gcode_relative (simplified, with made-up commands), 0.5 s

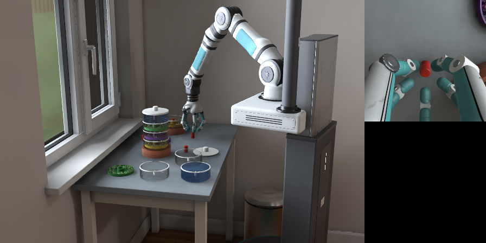R 572 -178 51, 0 0 -100, 67 -74 0, 40, tips 0 -28 146, 26 -8 147, 17 22 147, -17 23 146, -26 -8 146. Base. Camera -600 1783 713, 51 -82 -26, -85 -53 -1

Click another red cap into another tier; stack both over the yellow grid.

G91 G1 X0.3 Y0.6 Z-23.3 A0.0 B0.0 C0.0 S0.0
M100 (thumb) 0.0 19.3 -7.8
M100 (index) -25.4 8.1 -12.5
M100 (middle) -15.0 -20.7 -12.5
M100 (ring) 14.4 -20.2 -11.5
M100 (little) 24.5 7.6 -11.5
